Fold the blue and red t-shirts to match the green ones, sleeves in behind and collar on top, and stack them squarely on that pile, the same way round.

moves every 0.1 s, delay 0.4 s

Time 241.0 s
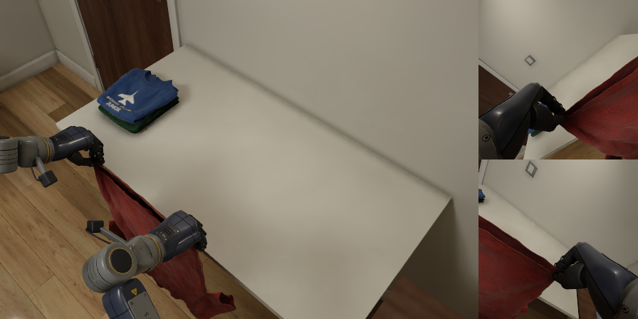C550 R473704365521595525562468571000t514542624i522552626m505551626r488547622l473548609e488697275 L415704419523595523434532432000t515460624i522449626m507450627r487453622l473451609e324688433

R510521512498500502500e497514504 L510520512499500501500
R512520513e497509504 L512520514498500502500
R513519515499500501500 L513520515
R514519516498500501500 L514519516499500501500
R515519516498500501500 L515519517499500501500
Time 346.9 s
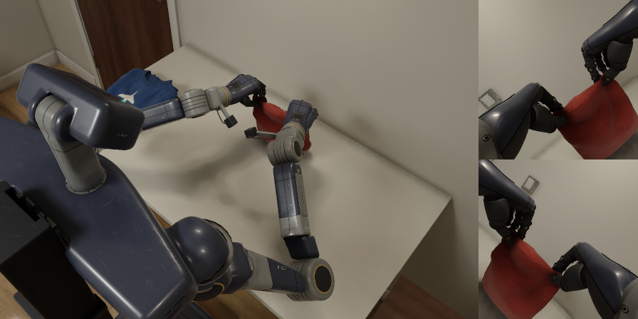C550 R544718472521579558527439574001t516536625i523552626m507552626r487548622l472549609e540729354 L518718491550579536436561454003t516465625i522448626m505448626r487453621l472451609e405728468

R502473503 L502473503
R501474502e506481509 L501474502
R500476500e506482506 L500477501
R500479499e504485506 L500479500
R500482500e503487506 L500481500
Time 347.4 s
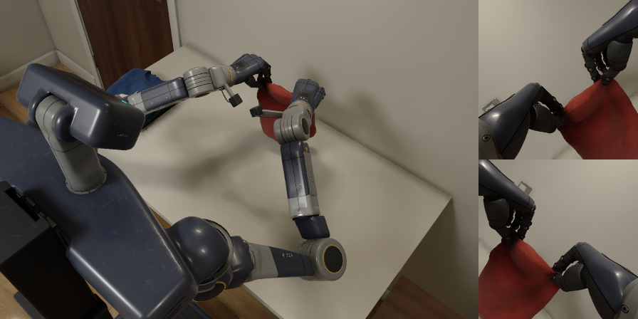C550 R547703476521579558527439574001t516536625i523552626m507552626r487547622l472549609e545718360 L521703495550579536436561454003t516465625i522448626m505448626r487453621l472451609e410717475

R500484500 L500484500
R500487499 L499487499
R499492499 L499492499
hold
hold
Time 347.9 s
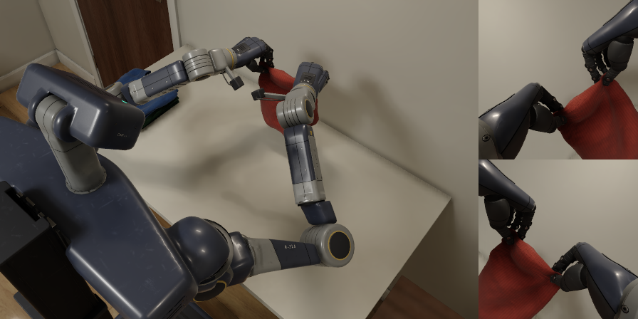C550 R547691477521579558527439574001t516536625i523552626m507552626r487547622l472549609e548709364 L522691496550579536436562454003t516465625i522448626m505448626r487453621l472451609e413708477

hold
hold
hold
L499500499
hold
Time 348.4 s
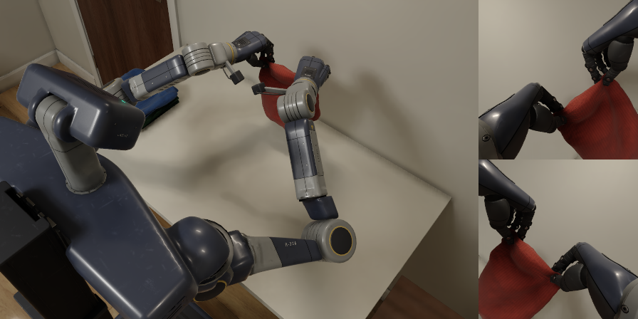C550 R547688477521579558527439574001t516536625i523552626m507552626r487547622l472549609e548707365 L522687496550579536436562454003t516465625i522448626m505448626r487453621l472451609e414706478

hold
hold
hold
hold
hold
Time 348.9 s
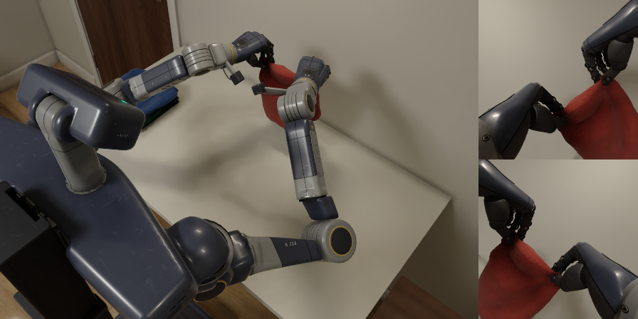C550 R547688477521579558527439574001t516536625i523552626m507552626r487547622l472549609e548707365 L522688496550579536436562454003t516465625i522448626m505448626r487453621l472451609e414706478

hold
hold
hold
hold
hold
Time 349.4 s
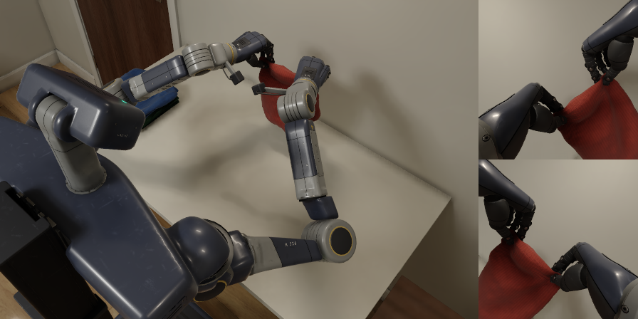C550 R547688477521579558527439574001t516536625i523552626m507552626r487547622l472549609e548707365 L522688496550579536436562454003t516465625i522448626m505448626r487453621l472451609e414706478

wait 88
R499494499 L499494499
R499489499 L499489499
R499487499 L499488498
R500489499 L499489498
R500493499 L499492499
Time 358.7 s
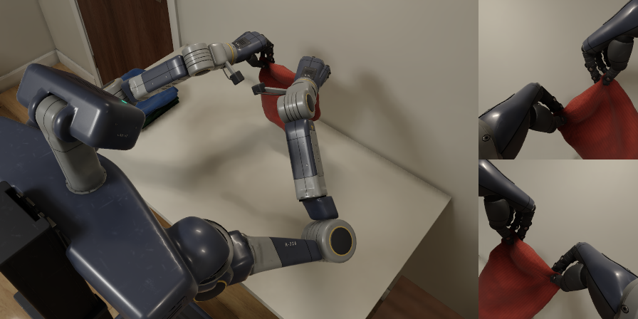C550 R547688477521579558527439574001t516536625i523552626m507552626r487547622l472549609e548707365 L522688496550579536436562454003t516466626i522448626m505448626r487453621l472451609e414706478

R499497499
hold
hold
hold
hold
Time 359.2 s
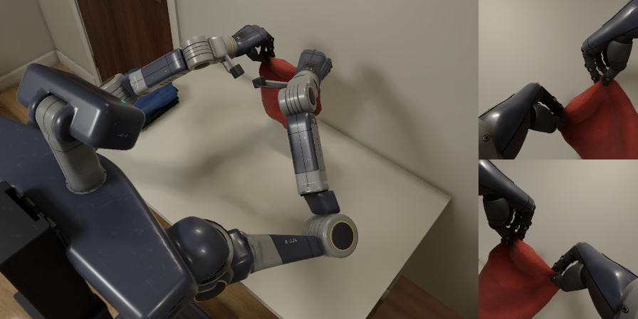C550 R547683478521579558527439574001t516536625i523552626m507552626r487547622l472549609e549704366 L522682496550579536436562454003t516466626i522448626m505448626r487453621l472451609e416703479

B500502500
B499507500
B499515500
B498524500
B498532500
B497539500
R497499500 B496545500
B496550499
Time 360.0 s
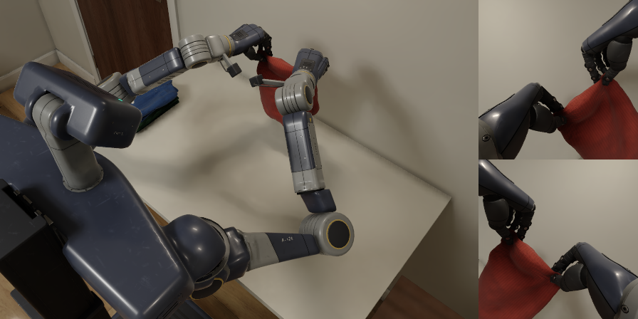C550 R545683479521579558527438574001t516536625i523552626m507552626r487547622l472549609e546704368 L519683498549579537436562454003t516466625i522448626m505448626r487453621l472451609e413703481

B496555499
B495559500
L498500501 B495563500
B495566499
B494568499
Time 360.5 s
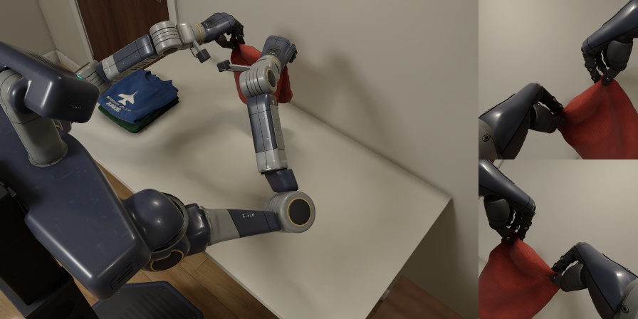C550 R524683494521579558527438574001t516536625i523552626m507552626r487547622l472549609e528704381 L499682513550579536436562454003t516466625i522448626m505448626r487453621l472451609e395703494

B494568500
B495567500
B495566500
B495564499
B495561499
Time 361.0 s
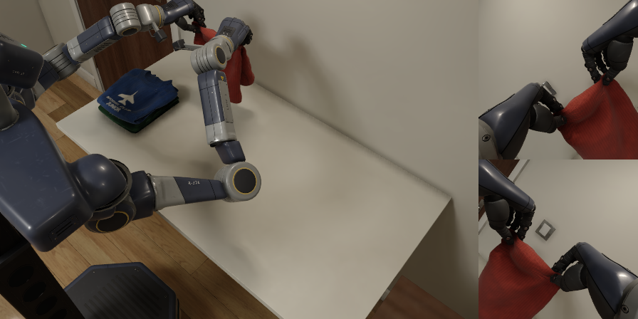C550 R495683516521579558527439574001t516536625i523552626m507552626r487547622l472549609e499704402 L470683534550579536436562454003t516466626i522448626m505448626r487453621l472451609e366703515

B495557500
B496552500
B497546500
B497540500
B497533500
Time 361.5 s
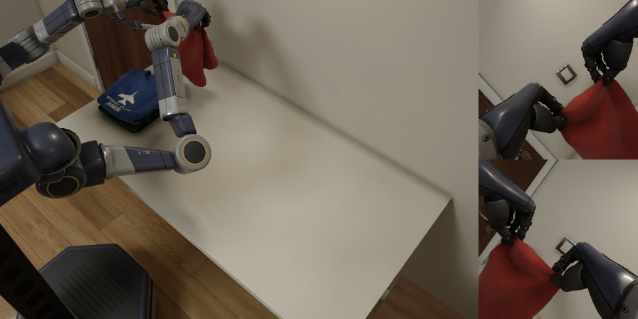C550 R466683537521579558527439574001t516536625i523552626m507552626r487547622l472549609e470704423 L441683556550579536436562454003t516466626i522448626m505448626r487453621l472451609e337703537

B498526499
B498518499
B499510500
hold
hold
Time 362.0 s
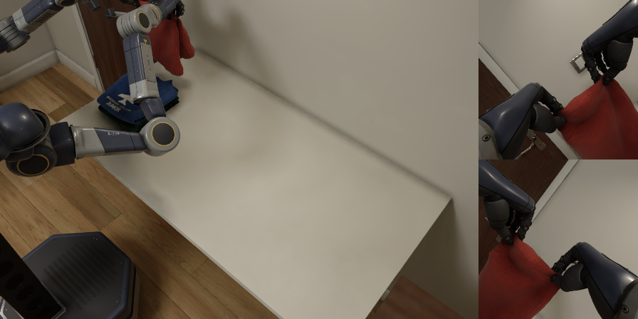C550 R447683551521579558527439574001t516536625i523552626m507552626r487547622l472549609e450704438 L422683569550579536436562454003t516466625i522448626m505448626r487453621l472451609e317703551

hold
hold
hold
hold
hold
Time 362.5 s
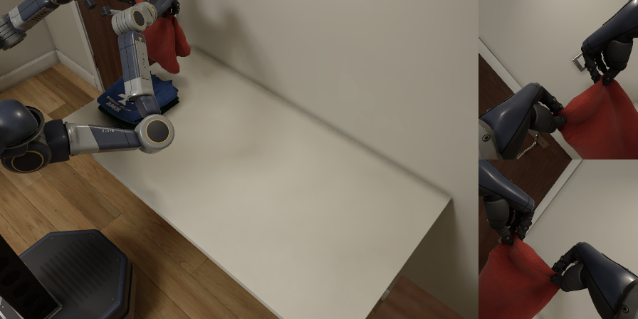C550 R445683552521579558527439574001t516536625i523552626m507552626r487547622l472549609e445704441 L420683571550579536436562454003t516466625i522448626m505448626r487453621l472451609e313703554

hold
hold
hold
R498503500 L498503500
R496506501 L497506501
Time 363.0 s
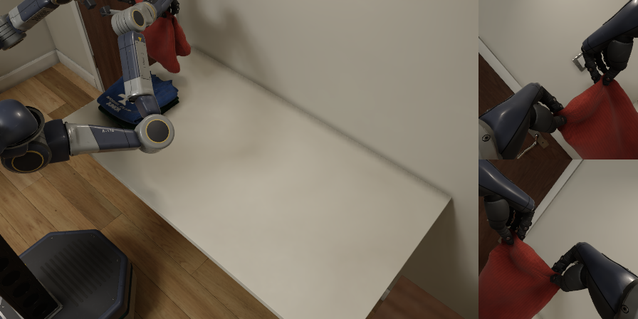C550 R445683552521579558527439574001t516536625i523552626m507552626r487547622l472549609e445704441 L419683571550579536436562454003t516466626i522448626m505448626r487453621l472451609e313703554

R495508502 L496509502
R495509502 L495510502
R495512501 L495512501
R495514500 L496514500
R496516499 L497516499
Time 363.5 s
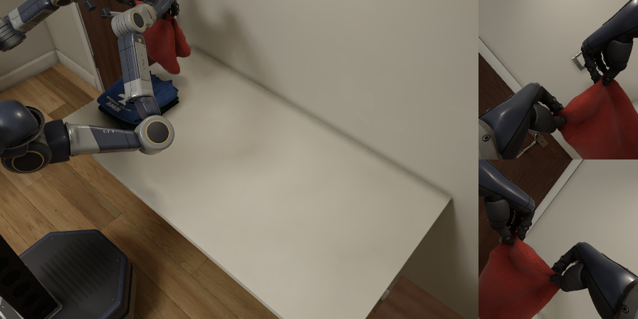C550 R444685553521579558527439574001t516536625i523552626m507552626r487548622l472549609e445705441 L419685572550579536436562454003t516466626i522448626m505448626r487453621l472451609e312704554

R498518498 L497517498
R498516497 L497517497
R497514495 L497515495e494510497
R495512492e499509492 L494512492
R492509489e499508491 L492508489
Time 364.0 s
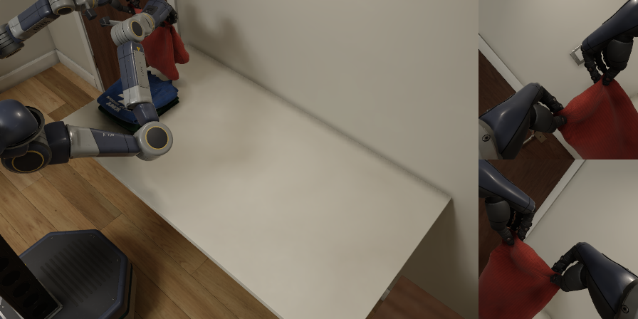C550 R442693554521579558527439574001t516536625i523552626m507552626r487547622l472549609e443710441 L417693572550579536436562454003t516466626i522449626m505448626r487453621l472451609e309711553

R489507485e498509491 L490507486
R488507484e498510491 L488507484
R489507484e497510492 L488506484
R489507485e497511492 L489507485
R490508486e497510491 L490509486499500500500
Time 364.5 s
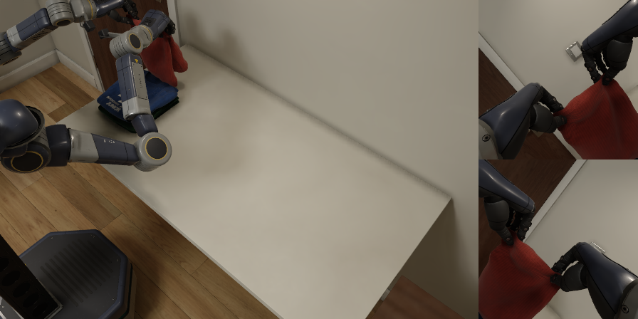C550 R439700550521579558527438574001t516536625i523552626m507552626r487547622l472549609e442716437 L414700569550579536436562454003t516466626i522448626m505448626r487453621l472451609e305716550

R490509487 L490509487
R491510488 L491509488
R492509489 L492509489
R492508490 L493509490
R493507491 L493508491
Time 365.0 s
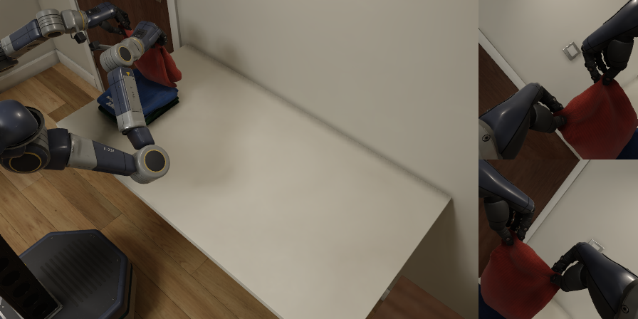C550 R433705542521579558527438574001t516536625i523552626m507552626r487548622l472549609e440723431 L408705561550579536436562454003t516466626i522448626m505448626r487453621l472451609e301722548

R495507493 L494506492
R496506494 L496505495
L498503497
hold
R499499499
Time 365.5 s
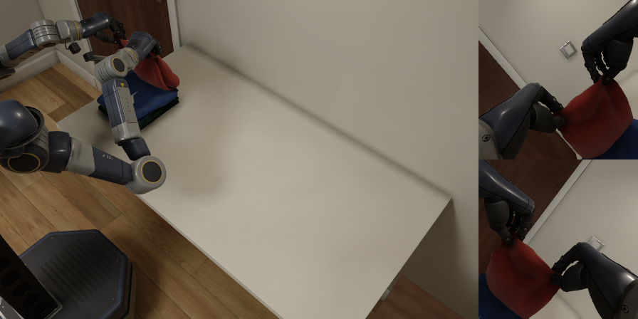C550 R429710537521579558527438574001t516536625i523552626m507552626r487547622l472549609e437728427 L404710556550579536436562454003t516466626i522449626m505448626r487453621l472451609e298728544

L499499499
hold
hold
hold
hold
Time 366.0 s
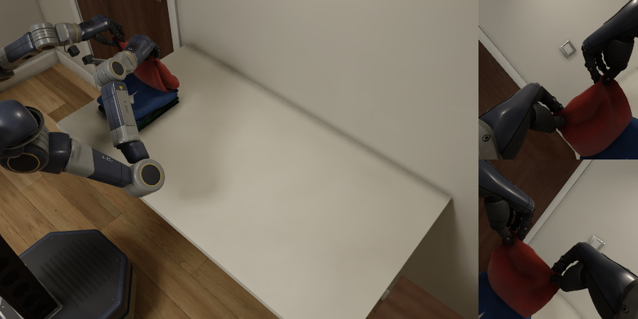C550 R429711536521579558527439574001t516536625i523552626m507552626r487548622l472549609e436730426 L404711555550579536436561454003t516466625i522449626m505448626r487453621l472451609e297730543

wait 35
R498502497 L498502497
R496504495 L496505494
R495506493 L495506493
R494507491 L494506492
R493508490e495507491 L493508491e493507494
R493510490e494508490 L492510490e492508492
R492511490e491511490 L492511489e492510490
R492511489e489512489 L492512488
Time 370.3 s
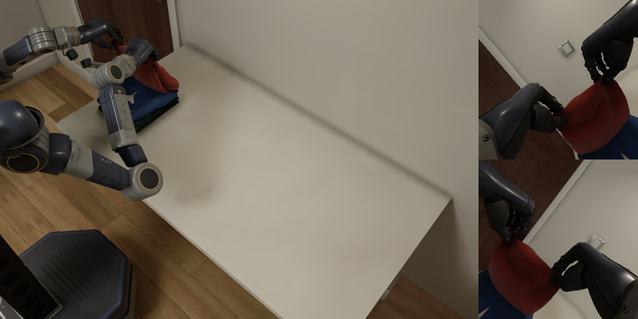C550 R427713534521579558527438574001t516536625i523552626m507552626r487548622l472549609e435732424 L402713553550579535436562454003t516466625i522449626m505448626r487453621l472451609e296732541

R491512488e489512488 L492512488
R492513488e488512487 L492512489
R492513489e486512487 L492513489
R492513489e485512487 L492513489
R492513489e485512487 L491513489
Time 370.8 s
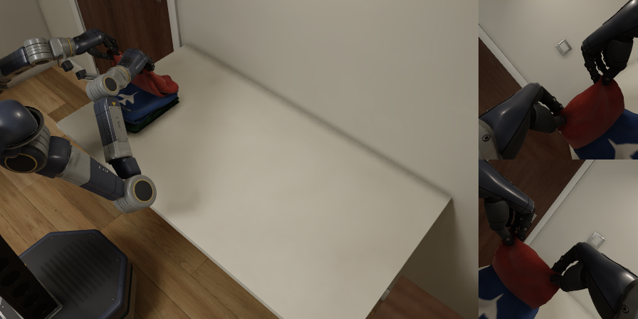C550 R423719528521579558527438574001t516536625i523552626m507552626r487548622l472549609e430738418 L398720547550579536436562454003t516466625i522449626m505448626r487453621l472451609e292737536

R492513489e484511486 L491513488
R492513489e482511486 L492513488
R491513488e481510485 L492514489
R491513489e481509484 L492514489
R492514490e481507484 L492513490
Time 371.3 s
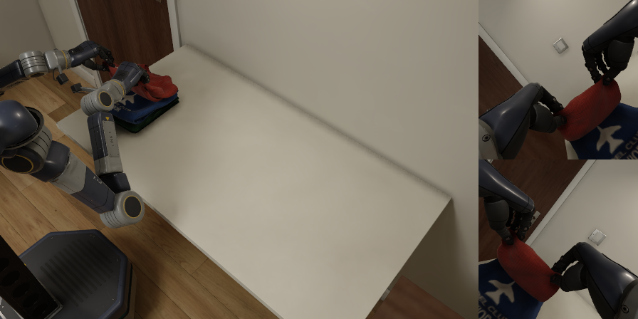C550 R419727522521579558527438574001t516536625i523552626m507552626r487547622l472549609e422745411 L394727541550579536436562454003t516466625i522449626m505448626r487453621l472451609e286744527

R493514490e483506484 L493514490
R494514491e487504485 L494515491
R495514493e491501486 L495515493
R496514495e494499487 L496514495
R497514495e497498489 L496513496
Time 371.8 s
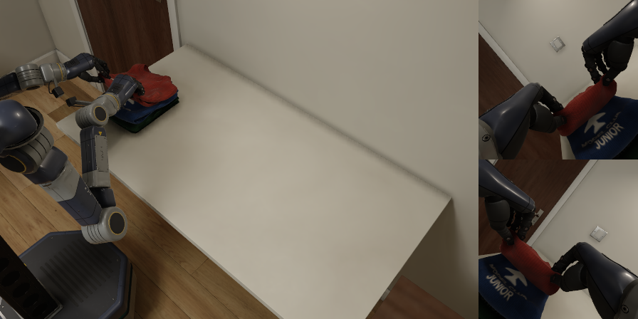C550 R414735517521579558527438574001t516536625i523552626m507552626r487547622l472549609e411751402 L390735536550579536436562454003t516466625i522449626m505448626r487453621l472451609e279749516

R497512496e498498490 L497512496
R497510497e499498493 L497510497
R498508497 L498508497
R499505498
L499501499
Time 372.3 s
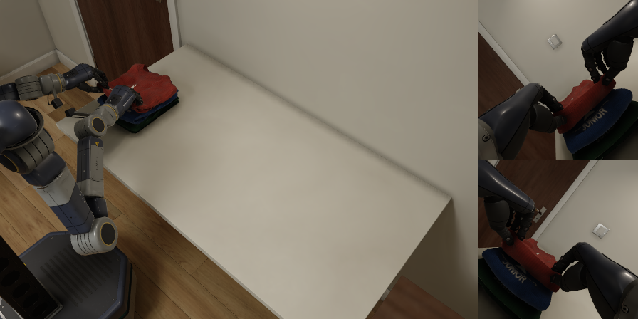C550 R412743514521579558527438574001t516536625i523552626m507552626r487547622l472549609e406751394 L387743533550579536436562454003t516466625i522449626m505448626r487453621l472451609e272748512

hold
hold
hold
hold
L500499500
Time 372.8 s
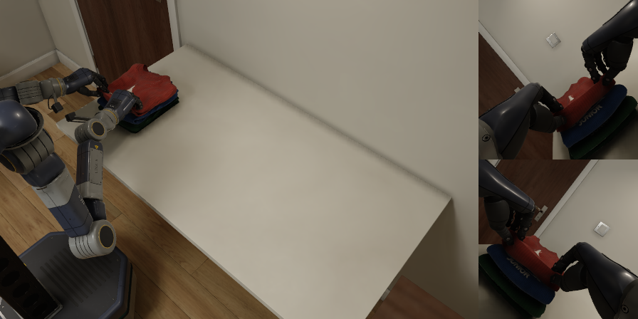C550 R412746513521579558527438574001t516536625i523552626m507552626r487547622l472549609e405751392 L387746532550579536436561454003t516466625i522449626m505448626r487453621l472451609e270747512

R500498499
hold
L500499499
hold
hold
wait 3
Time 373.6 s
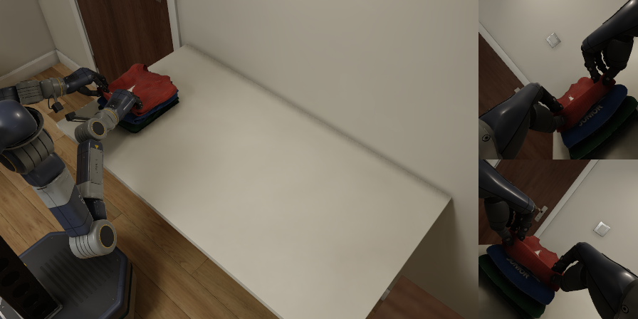C550 R412745513521579558527439574001t516536625i523552626m507552626r487547622l472549609e405750392 L387745532550579536436561454003t516466625i522449626m505448626r487453621l472451609e270747512

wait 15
Rt504539481i496478490m498487494l500501501 Lt504461481i497522490r500499500l500499500
R499500499t502525489i497489495m498495496r500507501l498507502 L499500499t502475489i498509496m499503496r499492501l499493501
Rt500500498i499510501m498510499r499521502l499518502 Lt500499498i499491500m499490499r499480502l498482501
R499500499t500484500i499521500m499517500r500521500l500524500 L499500499t500515500i500479500m499484500r500479501l500475500
Rt500482500i500523500m499521500r501519499l501519499 Lt500517500i500478499m500480500r500480500l501481499
Rt500482499i500518497m500515499l502508499 Lt500516500i500482498r501490499
Rt500493499i500508498m500507499l501505499 Lt500506499i500493499m500493499r501494499l501495500
Rt500499500i500502500m500501500r500502500 Lt500501500i500499500m500499500r501498499
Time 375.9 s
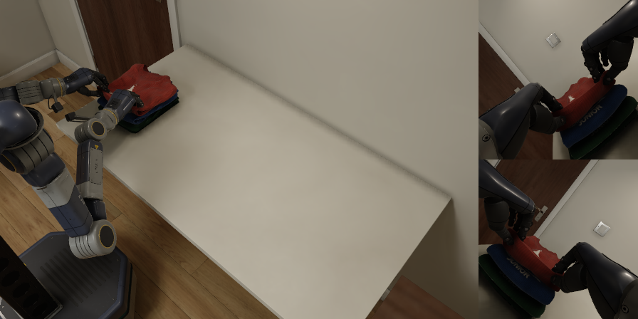C550 R412745513521579558527438574005t515536625i521554627m505557625r487560623l470561611e405750392 L387746532550579536436561454007t515465624i521444627m504442625r486440623l471440610e270747512

Rt500502500i500499500 Lt500499500i500502500
hold
Rt500501500 Li500501500
R499500499
L499500499
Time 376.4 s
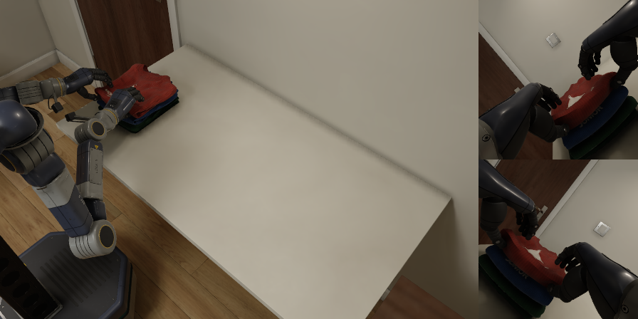C550 R412745513521579558527439574042t515518624i521575625m504575625r488574622l472576609e405750392 L387746532550579536436561454042t515482625i521425625m504426625r488425622l472423610e270747512

R499500498 L499501498
hold
R499500499
R499501499 L499500499
hold
R500500498 L499500498
R499500498 L499500498
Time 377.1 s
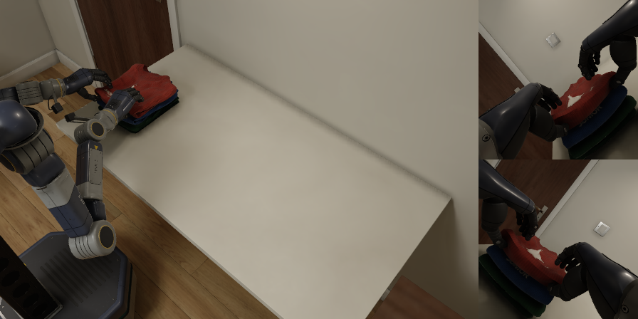C550 R411746513521579558527438574040t515519624i521574625m504574625r488574622l472577609e405750391 L387746532550579536436561454040t515481624i521426625m504426625r488425621l472423610e270747512

L499500499
R499500499 L499500499
R499500499 L499501499
R499501499 L498501499
hold
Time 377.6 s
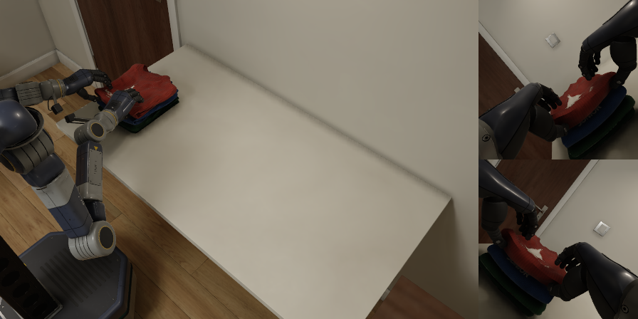C550 R411746512521579558527439574040t515519624i521574625m504574625r488574622l472577609e405750390 L387746531550579536436561454040t515481624i521426625m504426625r488425621l472423610e270747512

R499500498
hold
hold
hold
R497499497 L497499496
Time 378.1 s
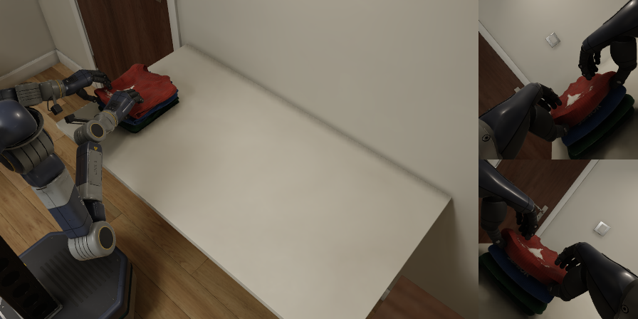C550 R411747512521579558527439574040t515519624i521574625m504574625r488574622l472577609e405750390 L386747531550579536436561454040t515481624i521426625m504426625r488425621l472423610e269747512

R495499493 L495499492
R493499490 L493499490
R491499489e505494491 L492499489
R491499489e508492491 L491499489
R492499489e508492491 L491499489e493493506
R492498489e508493493 L492498490e496493510
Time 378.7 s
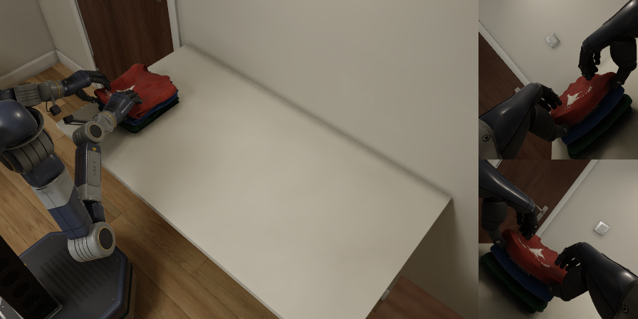C550 R410747511521579558527439574040t515519624i521574625m504574625r488574622l472577609e405749389 L385747530550579535436561454040t515481624i521426625m504426625r488425621l472423610e268746512

R493496490e509493494 L493497490e498494509
R493494491e509493497 L493494491e499496505
R493491491e510494499 L494491491
R494489492e512493501 L494488491
R495488493e514492504 L495488493
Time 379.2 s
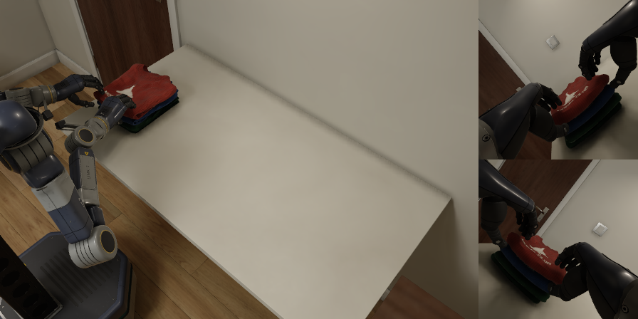C550 R406746505521579558527438574040t515519624i521574625m504574625r488574622l472577609e409745383 L381746524550579536436562454040t515481624i521426625m504426625r488425621l472423610e265743514

R495489495e510495504 L496489495
R497491496e504499503 L497491496
Re501500502 L498495498
R499498499 L499498499
hold
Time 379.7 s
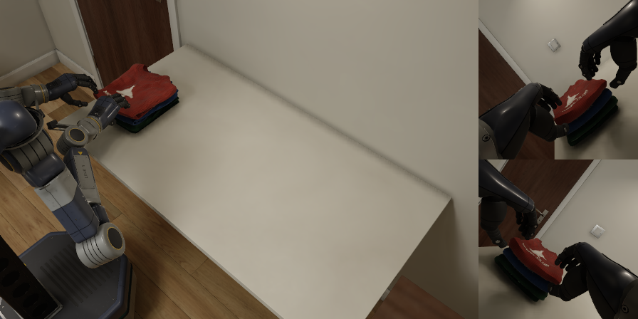C550 R402741501521579558527438574040t515519624i521574625m504574625r488574622l472577609e415741383 L378741520550579536436561454040t515481624i521426625m504426625r488425621l472423610e264743515

hold
R501496498499501500500t500496500i500504500m500504500r500505500l500504500 L498496500500500501500t500504500i500496500m500496500r500496500l500496500
R502492497498501501500t500487500i500513500m500513500r500513500l500512500 L496492501499500502500t500512500i500487500m500487500r500487500l500488499
R503489496497500501500t500480500i500521500m500518500r500517501l500519497 L495489502498500502500t500520500i500480500m500481500r500483501l500482497
R504488496497500501500t500476500i500525500m500525500r500520500l500521494 L495487502498500503500t500524500i500479501m500475500r500477500l500479494
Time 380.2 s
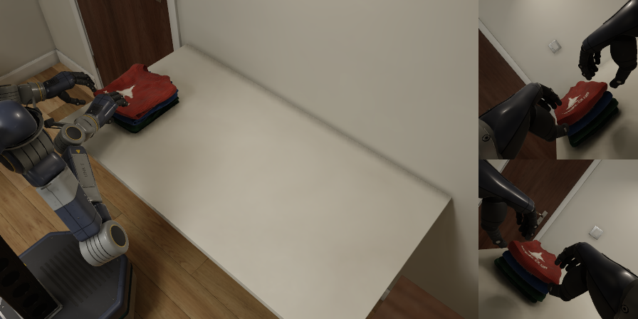C550 R402739500521579558527439574040t515519624i521574625m504574625r488574622l472577609e416741384 L377739519550579536436561454040t515481624i521426625m504426625r488425621l472423610e265743515

R504485495496500501500t500480499i500519499m500521500r500520499l500514494 L494485503498500504500t500520499i500480499m500479500r500482500l500485493
R505483494495500502500t500487498l500509495 L493484503497500504500t500513498r500489499
R505483494495500502500i500503499m500505499r500508499l500504498 L494488502498500503500r500493499
R505484494496500501500 Ll499496498
R502490496497500501500 L499499500500500500500
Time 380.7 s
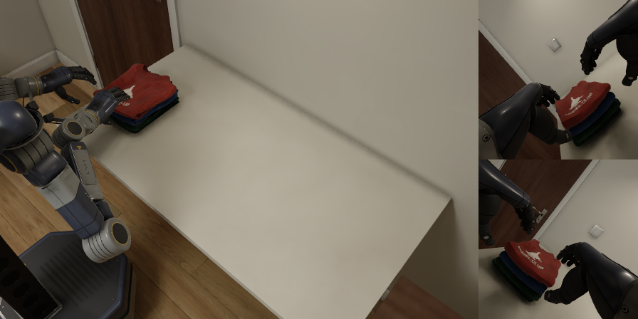C550 R403734498520581554528442576079t515500625i521595626m504593626r488592623l472596607e418742386 L375735520547582534434558452078t515500625i521406626m504407626r488407622l472404607e268745514

hold
hold
R500499499
hold
hold
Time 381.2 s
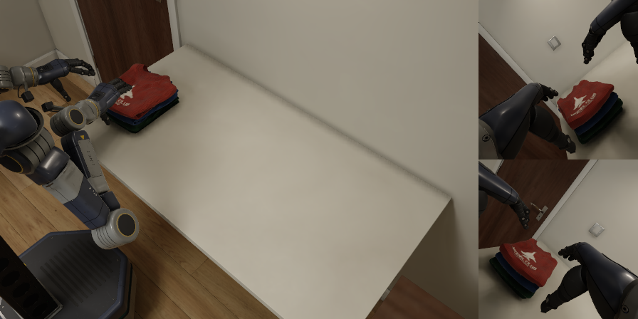C550 R406727496517586547530450581096t515488623i521604625m504606625r487606621l472605602e421743395 L373730521544585531431553451096t515512623i521396625m504393626r487393621l472397603e273749512

L499499499
R499496500e500496498 L499496499e500497498
R499490499e500490498 L499490499e500491498
R499484499e500483498 L499483499e500484500
R499478499e501480501 L500478499e503482499
R499473500e502479506 L500474499e508483497
R500474500e502479505 L499475500e506483498
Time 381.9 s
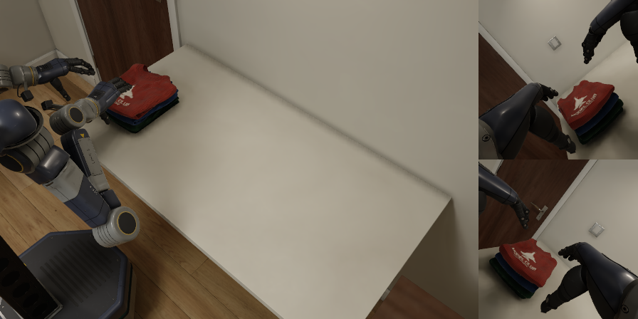C550 R406725496517586547530450581096t515488623i521604625m504606625r487606621l472605602e421742396 L373729521544585531431553451096t515513623i521396625m504393626r487393621l472396602e273748511

R499478499e501480501 L499478500e502481499
R499480499e499480499 L499480499e500480500
R499480500e499480498 L499480499e499479501
R499479500e500479499 L499479499e501480500
R499479499e500479499 L500480499e500480500
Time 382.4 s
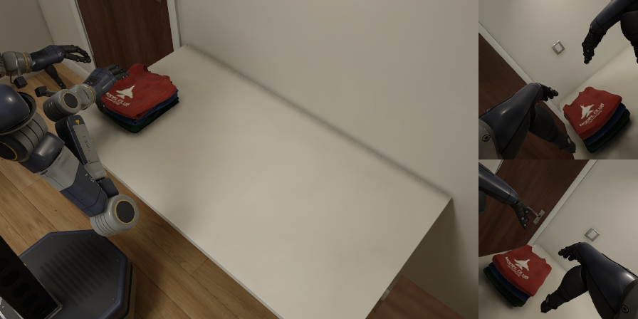C550 R406713496517586547530450581096t515488623i521604625m504606625r487606621l472605602e422732398 L373716521544585531431553451096t515513623i521396625m504393626r487393621l472396602e275739510

R499480499e500480498 L500480499e499479501
R499479499e500480499 L499479500e500479501
R499479499e500480499 L499479499e500480500
R499481500e499480497 L499481499e498479501
R500485500e497480492 L499485499e492475504
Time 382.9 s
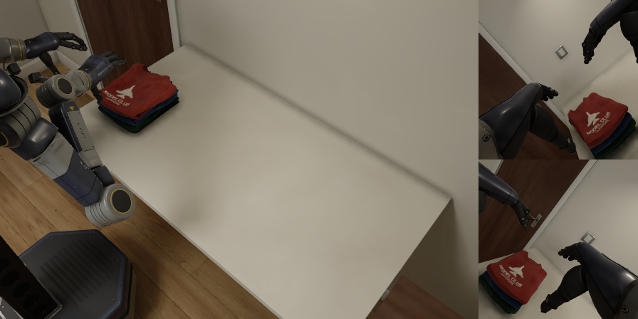C550 R406701495517586547530450581096t515488623i521604625m504606625r487606621l472605602e422720397 L373705521544585531431553451096t515513623i521396625m504393626r487393621l472396602e275727510

R500492499e497487493 L499492500e493483504
Le497494501
hold
hold
hold
